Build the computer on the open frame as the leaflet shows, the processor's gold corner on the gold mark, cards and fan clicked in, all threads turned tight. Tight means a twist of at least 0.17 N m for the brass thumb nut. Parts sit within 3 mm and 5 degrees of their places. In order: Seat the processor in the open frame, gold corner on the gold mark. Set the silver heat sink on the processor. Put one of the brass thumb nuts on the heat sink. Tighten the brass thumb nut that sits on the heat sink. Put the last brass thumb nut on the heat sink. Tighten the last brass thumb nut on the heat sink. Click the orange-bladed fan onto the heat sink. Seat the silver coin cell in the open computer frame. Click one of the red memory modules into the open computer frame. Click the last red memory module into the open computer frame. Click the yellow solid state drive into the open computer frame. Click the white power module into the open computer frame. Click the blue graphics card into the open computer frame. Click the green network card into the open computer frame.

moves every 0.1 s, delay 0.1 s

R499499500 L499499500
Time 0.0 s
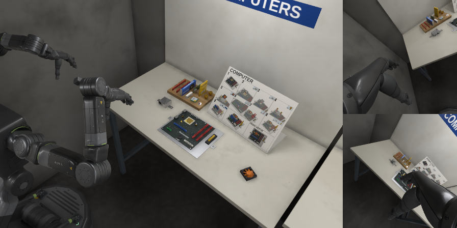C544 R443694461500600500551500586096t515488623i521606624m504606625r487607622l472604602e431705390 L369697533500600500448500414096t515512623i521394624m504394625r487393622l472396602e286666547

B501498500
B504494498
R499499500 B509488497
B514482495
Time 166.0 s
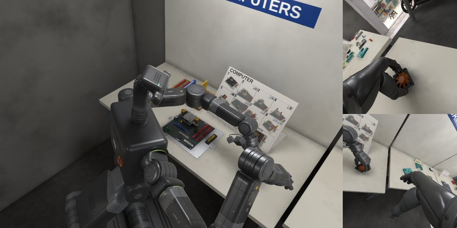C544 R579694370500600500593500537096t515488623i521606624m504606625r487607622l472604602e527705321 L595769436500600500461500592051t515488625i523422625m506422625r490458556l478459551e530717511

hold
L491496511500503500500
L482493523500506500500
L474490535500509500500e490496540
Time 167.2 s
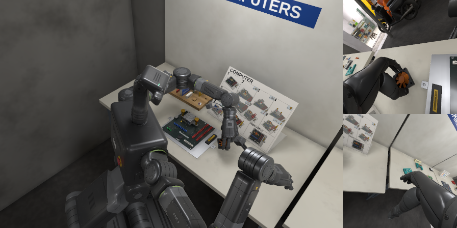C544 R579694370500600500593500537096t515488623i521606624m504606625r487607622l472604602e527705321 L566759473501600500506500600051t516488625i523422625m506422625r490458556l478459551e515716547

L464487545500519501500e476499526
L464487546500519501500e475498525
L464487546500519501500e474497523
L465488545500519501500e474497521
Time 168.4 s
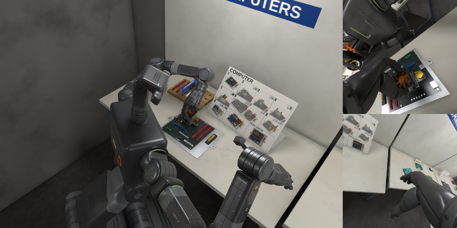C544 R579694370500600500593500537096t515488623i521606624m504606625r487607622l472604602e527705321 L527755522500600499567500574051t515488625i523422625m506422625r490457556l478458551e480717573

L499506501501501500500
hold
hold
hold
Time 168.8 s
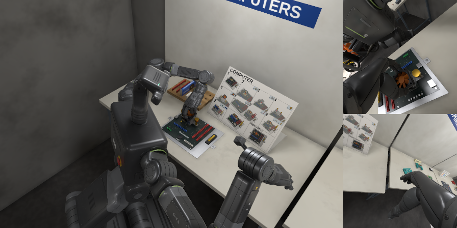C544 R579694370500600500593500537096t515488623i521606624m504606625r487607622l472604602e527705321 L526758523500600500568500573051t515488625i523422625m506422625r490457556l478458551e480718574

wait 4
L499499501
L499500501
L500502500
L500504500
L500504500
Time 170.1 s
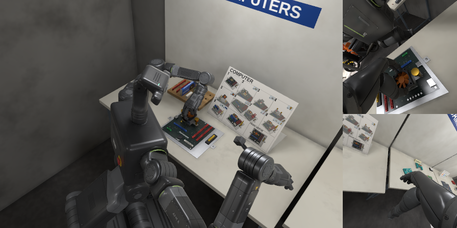C544 R579694370500600500593500537096t515488623i521606624m504606625r487607622l472604602e527705321 L527760523500600500568500573051t515488625i523422625m506422625r490457556l478458551e480719573

L499503500
L499503501
L499502501
hold
hold
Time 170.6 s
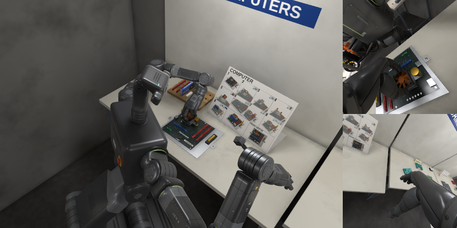C544 R579694370500600500593500537096t515488623i521606624m504606625r487607622l472604602e527705321 L527761522500600500568500573051t515488624i523422625m506422625r490457556l478458551e480720573

L499503501
L499506501
L500507502
L500509502
L500511502
L500513502
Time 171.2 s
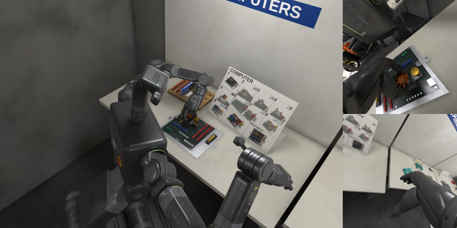C544 R578694369500600500593500537096t515488623i521606624m504606625r487607622l472604602e527705321 L527761522501600500568499573051t515488624i523422625m506422625r490457556l478458551e480720573

hold
hold
L500506502
L499501502t503458488i499522495m499520494
L499500501t501485498i500508499m500507498
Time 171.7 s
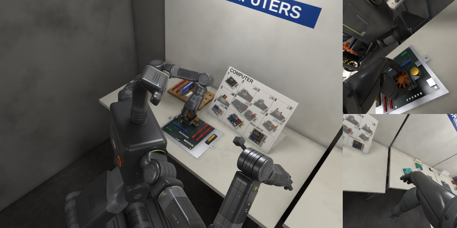C544 R578694369500600500593500537096t515488623i521606624m504606625r487607622l472604602e527705321 L527761522501600500568499573051t515488624i523422625m506422625r490457556l478458551e480720573

Lt500501500i500499500m501500500
Lt500501500m500499500
Lt500501500i499499500m500499500
Lt500501500i500498500m500498500
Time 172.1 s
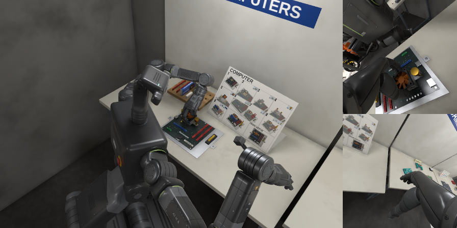C544 R579694370500600500593500537096t515488623i521606624m504606625r487607622l472604602e527705321 L527761522500600500568500573056t515491624i523420625m506420625r490457556l478458551e480720573

Lt500505499i500495500m500495500r500501502l500501501
Lt500508499i500489500m500489500
Lt500507500i500490500m500490500r500501505l501502505
Lt500502501i500495500m500495500l501501503
Li501500500r500501507l501501506
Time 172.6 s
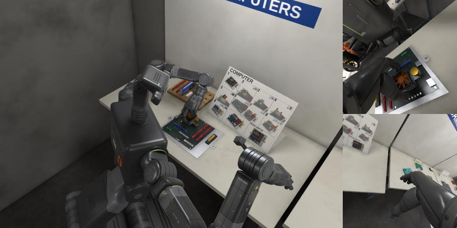C544 R579694370500600500593500537096t515488623i521606624m504606625r487607622l472604602e527705321 L527762523500600500568500573073t515498623i523410625m507410625r490458558l478459553e480720573

Lt500498500m500501500
Lr500501503l500501504
Lt500499500r500500502
hold
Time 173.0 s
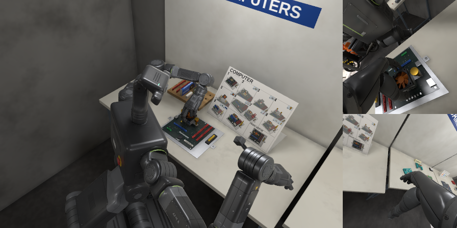C544 R579694370500600500593500537096t515488623i521606624m504606625r487607622l472604602e527705321 L527762522500600500568500573072t515497624i524410625m507410625r490460566l478461560e480720573

hold
L500492501
L500485501e501491500
L499481501e501489500
L499482500
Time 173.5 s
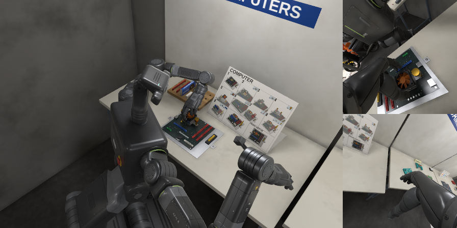C544 R579694370500600500593500537096t515488623i521606624m504606625r487607622l472604602e527705321 L527758523500600500568500573072t515497624i524410625m507410625r490459566l478461560e480719573

L499489501
L499495501
L499499501
hold
hold
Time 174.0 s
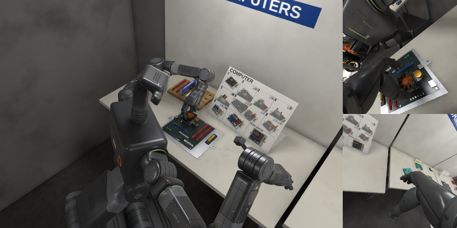C544 R579694370500600500593500537096t515488623i521606624m504606625r487607622l472604602e527705321 L527754523500600500568500573072t515497624i524410625m507410625r490459566l478461560e480717573

hold
hold
L499500500
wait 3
Li499499500m500501500
Lt500504501i497495501m499512498
Lt500509500i495490500m498531484
Lt500513499i493488499m499542461
Lt500511498i494491498m501530456
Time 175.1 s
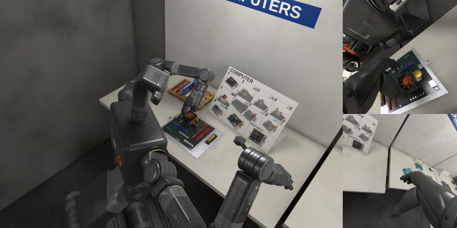C544 R579694370500600500593500537096t515488623i521606624m504606625r487607622l472604602e527705321 L527754523500600500568500573072t515501625i521403626m505426620r490459566l478461560e480717573

Lm501513470
hold
Lm500501496
hold
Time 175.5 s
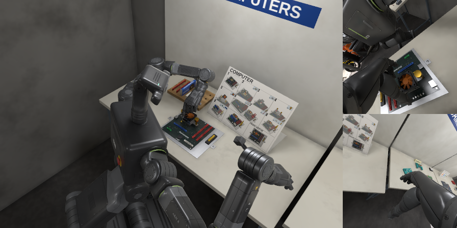C544 R579694370500600500593500537096t515488623i521606624m504606625r487607622l472604602e527705321 L527754523500600500568500573072t515512623i515394624m506456576r490459566l478461560e480717573

L500493501499499500500t500490501i500505501
L500482502499496500500
L501474505500490500500t500492501i500505501
L502472508500482500500t500493501i500507501
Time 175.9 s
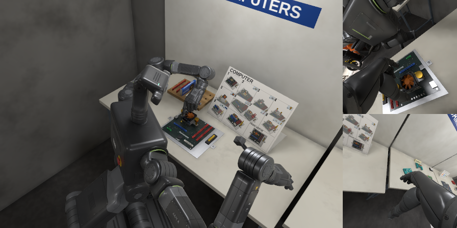C544 R579694370500600500593500537096t515488623i521606624m504606625r487607622l472604602e527705321 L527750523500600499565500576060t515503624i515399625m506457574r490459566l478461560e480716573

L506476514500475500500t500494500i500507501
L509485520500471500500i500505500e480492507
L511495525500469500500t500497498i500504500e475495508
L511504525500469500500t500495493i500504499
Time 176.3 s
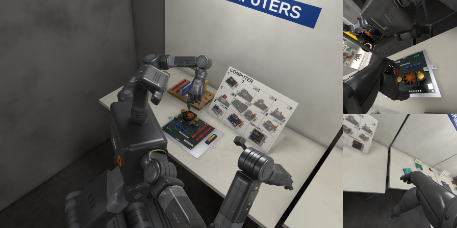C544 R579694370500600500593500537096t515488623i521606624m504606625r487607622l472604602e527705321 L530742529500600500534500594050t515497624i515407626m506457574r490459566l478461560e474712576

L511509524500469500500i500504497
L510513522500469500500t500497494i500505493
L509515521500469499500t500495491i500504492
L509516520500469499500t501494491i500504492
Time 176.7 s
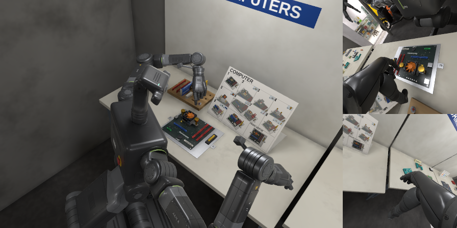C544 R579694370500600500593500537096t515488623i521606624m504606625r487607622l472604602e527705321 L535746539500600500490500600040t515491616i515414620m506457574r490459566l478461560e464713578

L509515520500469500500t501494492i500504492
L509516520500469500500t500495496i500505493e478500502
L509517521500469500500t500496498i500505494
L510517521501469499500t501496499i501505497
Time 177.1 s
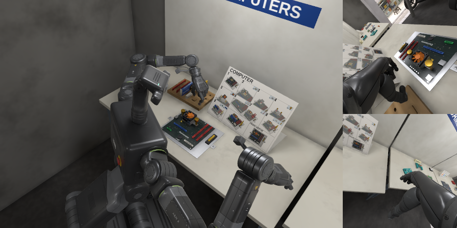C544 R579694370500600500593500537096t515488623i521606624m504606625r487607622l472604602e527705321 L539753547500600499448500586029t516483607i515421610m506457574r490459566l478461560e455715579

L510519521501469500500t501495499i501504498
L509519520500471500500i501504500
L508520517500476500500i501505500
L506521512500483499500i500505500
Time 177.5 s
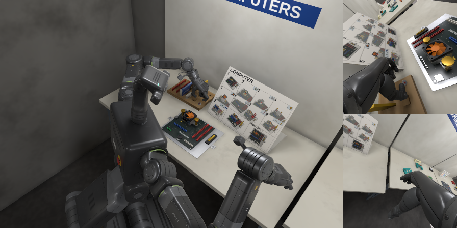C544 R579694370500600500593500537096t515488623i521606624m504606625r487607622l472604602e527705321 L543761556499600499417500556022t517478606i517426608m506457574r490459566l478461560e449716580

L503517506500490499500t500499500i500505500
Li500505500
Lt500497500i500505500
L499499500t501496500i501505500
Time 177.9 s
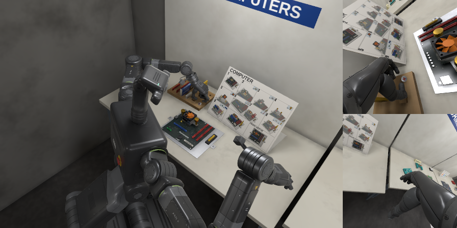C544 R579694370500600500593500537096t515488623i521606624m504606625r487607622l472604602e527705321 L544767558500600499411501545017t517477606i517433608m506457574r490459566l478461560e447717579

Li501505500
Lt501497500i501505500
Lt500497500i500505500
Lt500497500i500505500
